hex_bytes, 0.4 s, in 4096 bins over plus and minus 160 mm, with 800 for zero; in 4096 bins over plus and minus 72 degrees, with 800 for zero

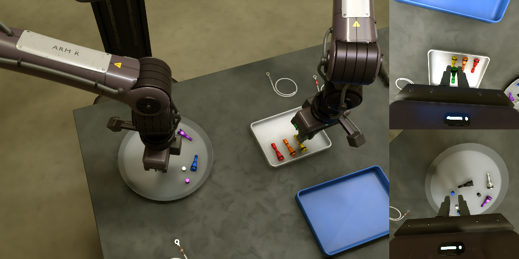R -65 770 340, 1 100 1, 12 -1 99, 20. L 274 769 409, -6 100 4, -91 -4 -41, 15. Base. Camera 824, 1 88 48, 100 -1 0

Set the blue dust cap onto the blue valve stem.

8037CA83580B80F7EDD198CC6758248217FE83FFFF800800800
